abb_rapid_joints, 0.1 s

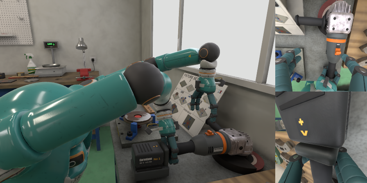R joints 147 17 -104 84 -73 89 162, 464 57 53, 21 -40 -89, -26 85 -45, 0, tips 0 -8 143, 12 -3 142, -12 -2 145. L joints 132 61 -77 77 -74 103 -23, 586 185 191, 0 0 -100, 34 -94 0, 108, tips 0 63 146, 12 -62 147, -12 -62 147. Torso joints 342. Base. Camera 413 -489 455, -13 96 -26, 99 13 -1
T_ROB_R: MoveAbsJ [147.2,16.6,-104.3,84.3,-72.7,88.8,161.7], vmax, fine, tool0;
T_ROB_R: g_MoveTo 0.0;
T_ROB_R: Set_thumb [0.0,-7.5,143.1];
T_ROB_R: Set_index [11.5,-3.4,142.5];
T_ROB_R: Set_middle [-11.5,-1.8,144.6];
T_ROB_L: MoveAbsJ [131.8,61.0,-76.7,76.7,-74.5,103.2,-23.4], vmax, fine, tool0;
T_ROB_L: g_MoveTo 108.3;
T_ROB_L: Set_thumb [0.0,63.4,145.8];
T_ROB_L: Set_index [11.5,-61.8,146.7];
T_ROB_L: Set_middle [-11.5,-62.4,146.9];
Set_torso [342.3];
Set_base [0.0,0.0,0.0];

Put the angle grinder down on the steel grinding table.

T_ROB_R: MoveAbsJ [147.7,17.1,-103.7,84.2,-72.4,89.0,161.8], vmax, fine, tool0;
T_ROB_R: Set_thumb [0.0,10.4,132.4];
T_ROB_R: Set_index [11.5,-14.0,136.8];
T_ROB_R: Set_middle [-11.5,-18.4,135.3];
T_ROB_L: MoveAbsJ [131.8,61.1,-76.7,76.9,-74.5,103.2,-23.3], vmax, fine, tool0;
T_ROB_L: g_MoveTo 108.0;
T_ROB_L: Set_thumb [0.0,62.3,145.6];
T_ROB_L: Set_index [11.5,-61.8,146.6];
T_ROB_L: Set_middle [-11.5,-62.7,146.5];
Set_base [-0.1,0.1,0.0];
